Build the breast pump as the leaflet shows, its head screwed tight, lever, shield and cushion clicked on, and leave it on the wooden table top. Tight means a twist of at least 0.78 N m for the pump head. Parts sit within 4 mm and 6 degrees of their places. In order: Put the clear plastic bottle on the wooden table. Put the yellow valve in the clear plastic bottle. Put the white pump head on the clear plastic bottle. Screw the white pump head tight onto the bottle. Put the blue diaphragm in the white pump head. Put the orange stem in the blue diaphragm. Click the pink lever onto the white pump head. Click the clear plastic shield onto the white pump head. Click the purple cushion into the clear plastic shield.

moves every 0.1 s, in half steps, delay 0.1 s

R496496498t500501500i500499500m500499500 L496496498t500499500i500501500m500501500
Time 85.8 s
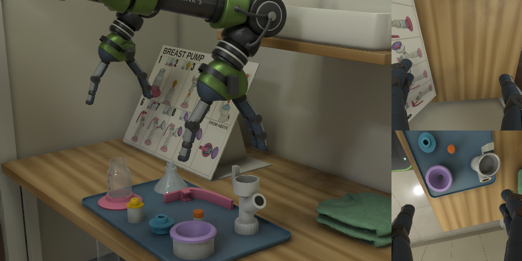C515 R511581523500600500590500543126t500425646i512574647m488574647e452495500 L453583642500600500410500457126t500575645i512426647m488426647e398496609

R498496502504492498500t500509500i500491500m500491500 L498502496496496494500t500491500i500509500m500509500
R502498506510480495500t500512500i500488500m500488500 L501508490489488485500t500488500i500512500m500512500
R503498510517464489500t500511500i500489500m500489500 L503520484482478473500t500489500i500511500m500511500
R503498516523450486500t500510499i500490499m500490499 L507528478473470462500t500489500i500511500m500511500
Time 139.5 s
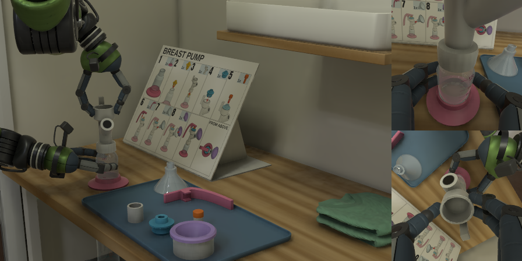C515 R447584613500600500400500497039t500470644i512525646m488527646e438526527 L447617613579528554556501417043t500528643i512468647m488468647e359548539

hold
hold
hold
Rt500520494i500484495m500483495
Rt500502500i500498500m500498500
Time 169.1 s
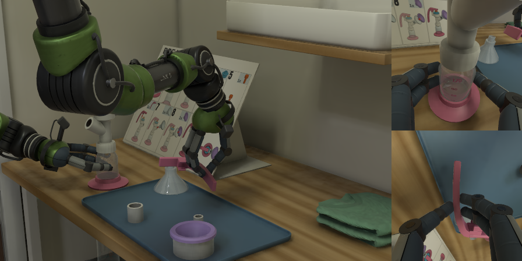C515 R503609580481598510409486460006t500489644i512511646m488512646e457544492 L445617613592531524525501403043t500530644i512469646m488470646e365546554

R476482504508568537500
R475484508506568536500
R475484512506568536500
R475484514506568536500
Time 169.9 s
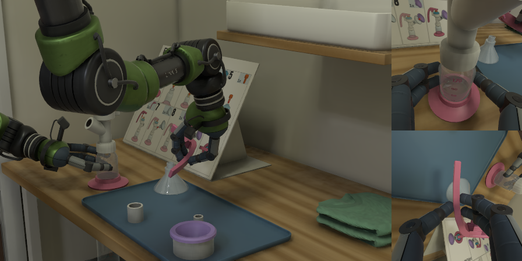C515 R494604584462583542420448531006t500489644i512511646m488512646e458543492 L445617613592531524525501403043t500530644i512469646m488470646e365546554

R475486512499566538500
R477488510495566540500
R477488510493564542500
R477488510493564544500
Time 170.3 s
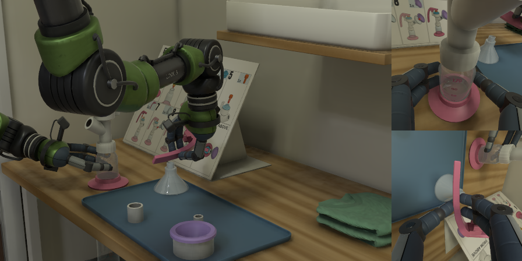C515 R490601587464575556451434557006t500488644i512511646m488512646e458544491 L445617613592531524525501403043t500530644i512469646m488470646e365546554

R477488510493564544500
R477488510491564543500
R479488511489562543500
R479488511487562545500
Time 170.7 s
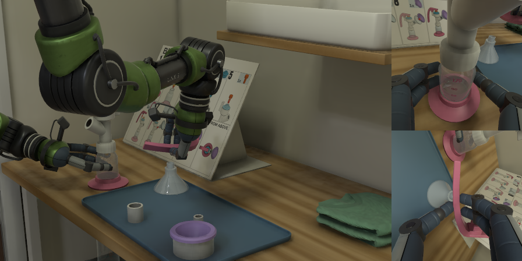C515 R487599589469569566493429570006t500488644i512511646m488512646e458544491 L445617613592531524525501403043t500530644i512469646m488470646e365546554

R481490509485560545500
R481490509485560547500
R481490509485558547500
R481490509485558547500
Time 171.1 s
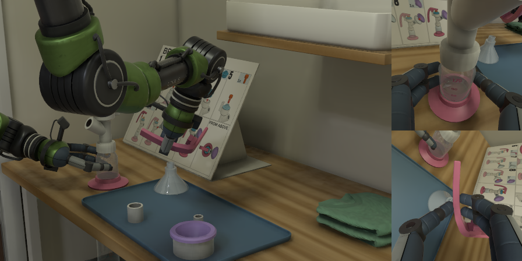C515 R484598591476567570536439571006t500488644i512511646m488512646e458544491 L445617613592531524525501403043t500530644i512469646m488470646e365546554

R483488509483558549500
R485486511481556549500
R489486511480554551500
R491484513480554553500
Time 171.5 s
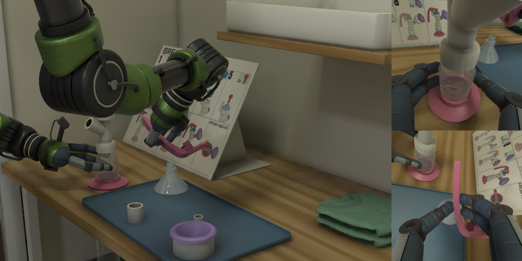C515 R481596593481568570572461557006t500488644i512511646m488512646e459544491 L445617613592531524525501403043t500530644i512469646m488470646e365546554

R491484513478554553500
R491484513478554553500
R491482513478552553500
R491482515478550555500
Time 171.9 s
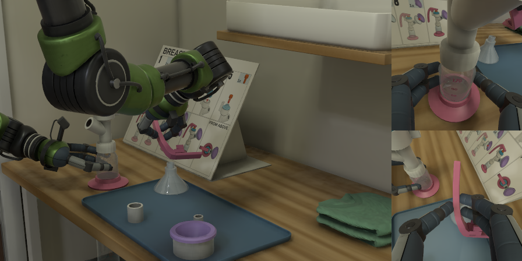C515 R479593595482572567594493533006t500488644i512511646m488512646e459543491 L445617613592531524525501403043t500530644i512469646m488470646e365546554

R491480515478548555500
R491480517476546556500
R491478517476544558500
R491478517474544558500
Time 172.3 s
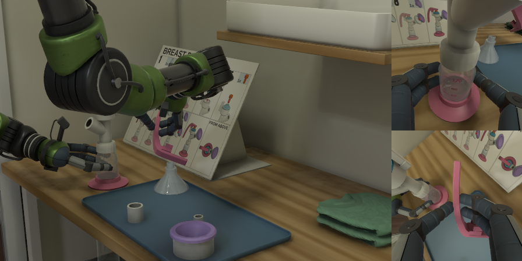C515 R478590598478574563596526504006t500488644i512511646m488512646e460543492 L445617613592531524525501403043t500530644i512469646m488470646e365546554

R491478517474542558500
R491478517474542558500
R491478519476542560500
R491478519474542560500
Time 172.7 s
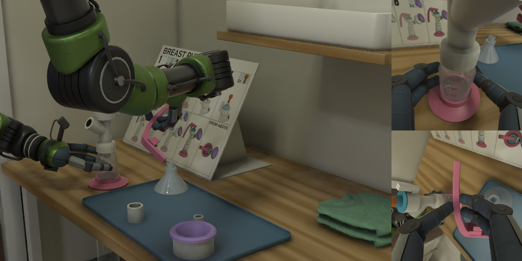C515 R476587601467574559580555475006t500488644i512511646m488512646e461543493 L445617613592531524525501403043t500530644i512469646m488470646e365546554

R491478521474540562500
R490478523476534558500
R493482518483524543500
hold
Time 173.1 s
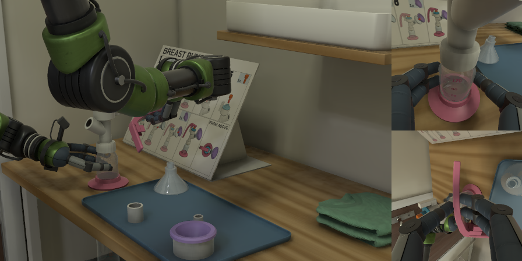C515 R474583605455569556548572450006t500488644i512511646m488512646e461542493 L445617613592531524525501403043t500530644i512469646m488470646e365546554

hold
hold
hold
R495492508493512520500
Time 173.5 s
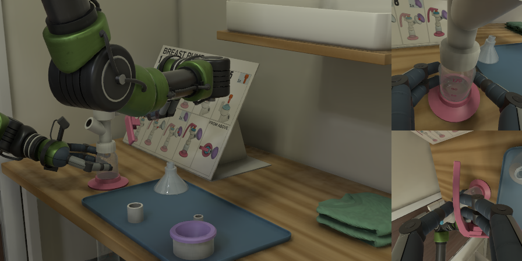C515 R474582606451567556537574444006t500488644i512511646m488512646e461542494 L445617613592531524525501403043t500530644i512469646m488470646e365546554

R493486518483522541500
R490480523476532558500
R490478527474534562500
R490480527474536564500
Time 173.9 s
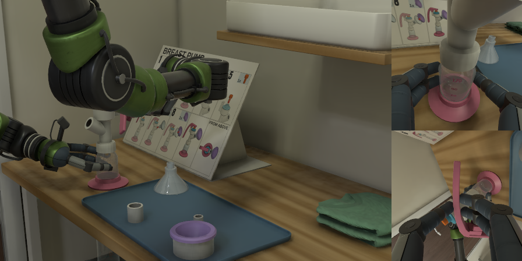C515 R473580609444560557513574434006t500488644i512511646m488512646e461542494 L445617614592531524525501403043t500530644i512469646m488470646e365546554

R492484530476536564500
R492490534476538562500
R491494538476538562500
R491496539476540562500
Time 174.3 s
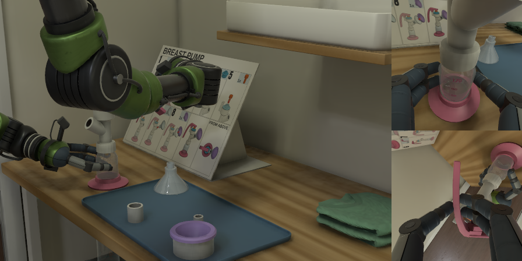C515 R471577614436546561472560425006t500488644i512511646m488512646e460542494 L445617613592531524525501403043t500530644i512469646m488470646e365546554

R493498538476540562500
R490502535478540561500
R484510529478536557500
R471528510485528543500
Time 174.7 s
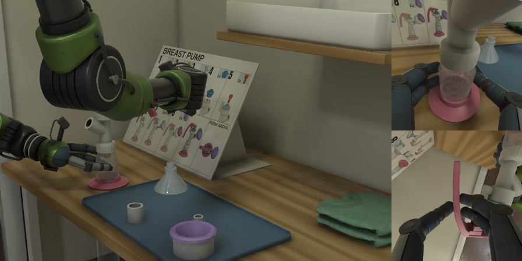C515 R470577621436532570438533429006t500488644i512511646m488512646e458543494 L445617614592531524525501403043t500530644i512469646m488470646e365546554

R461542491490516525500
R467536484
R481520489
R494506494
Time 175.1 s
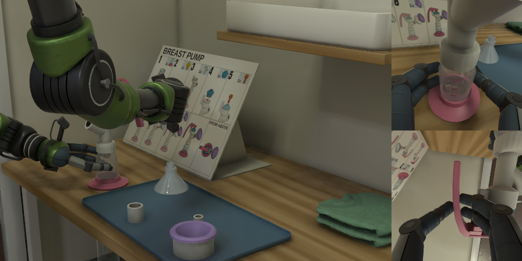C515 R465582621439527574428519434006t500488644i512511646m488512646e454544492 L445617613592531524525501403043t500530644i512469646m488470646e365546554

hold
hold
hold
R500506502502504500500
R500512504502508502500
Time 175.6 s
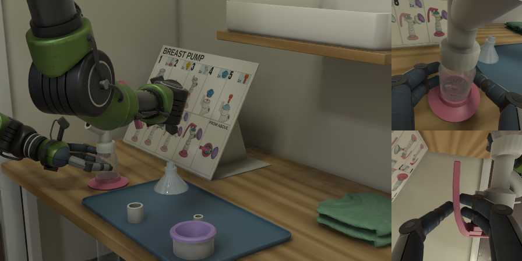C515 R464583620439527574428519434006t500488644i512511646m488512646e454544491 L445617614592531524525501403043t500530644i512470646m488470646e365546554

R498518504
R498514502
R500510500500502500500
R500506498
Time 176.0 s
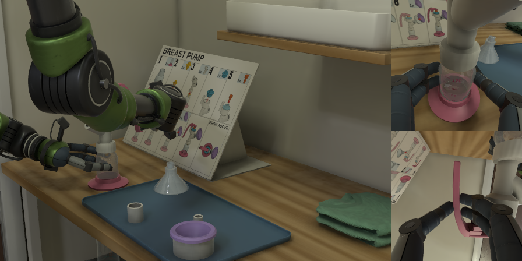C515 R464585621441526577425519436006t500488644i512511646m488512646e454544492 L445617614592531524525501403043t500530644i512470646m488470646e365546554

R502504496
R502502494
hold
R500500496
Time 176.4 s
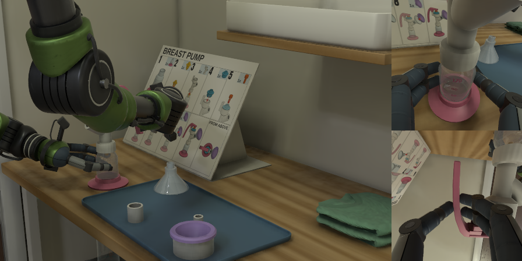C515 R465586621442526577425519437006t500488644i512511646m488512646e454544492 L445617614592531524525501403043t500530644i512470646m488470646e365546554

R498504498504500502500
R496510500508500507500t500511496i500488495m500488496
R494514504517500513500
R493516508527500518500
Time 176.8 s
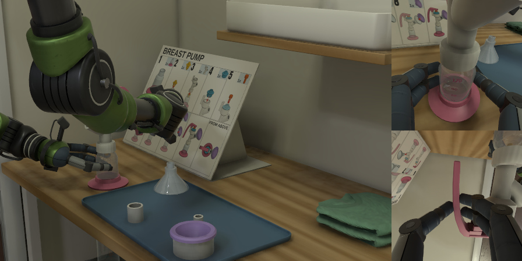C515 R464587621441523577425519437006t500488645i512511646m488512646e454544492 L445617614592531524525501403043t500530644i512469646m488470646e365546554

R495516508531500520500
R497512508529502518500
R500506504519502513500
hold
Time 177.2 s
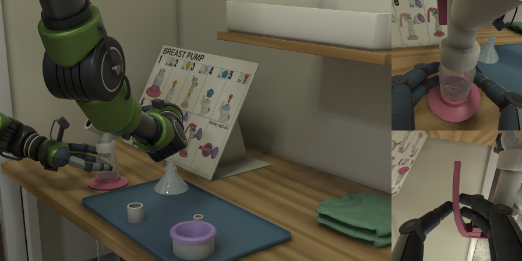C515 R463589622440503580422520440006t500488645i512511646m488511646e457541501 L445617614592531524525501403043t500530644i512470646m488470646e365546554

hold
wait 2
Rt500509496i500492496m500492496
Rt500503499i500497499m500497499
Rt500499500i500501500m500501500
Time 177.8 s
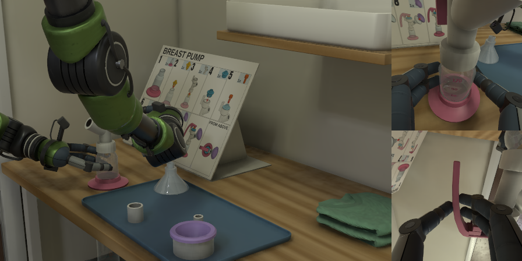C515 R463589622440500580422520441006t500488645i512510646m488512646e458539504 L445617614592531524525501403043t500530644i512470646m488470646e365546554

Rt500498500i500502500m500502500
Rt500497500i500503500m500503500
Rt500496500i500504500m500504500
Rt500495500i500505500m500505500
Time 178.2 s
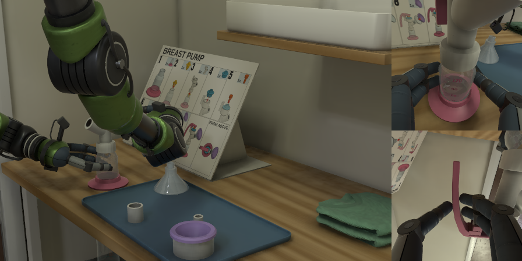C515 R463589622440500580422520441011t500485645i512513646m488514647e459539504 L445617614592531524525501403043t500530644i512470646m488470646e365546554

Ri500505500
hold
Ri500502501
R500500498
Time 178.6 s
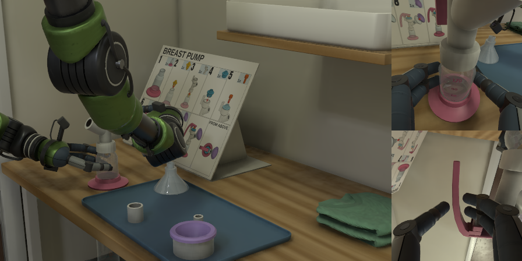C515 R463589622440500580422520441021t500480645i512518646m488519647e458539504 L445617614592531524525501403043t500530644i512470646m488470646e365546554

R509500487
R518498473500500498500
R531492454500496494500
R534484444501492486500 L500506496
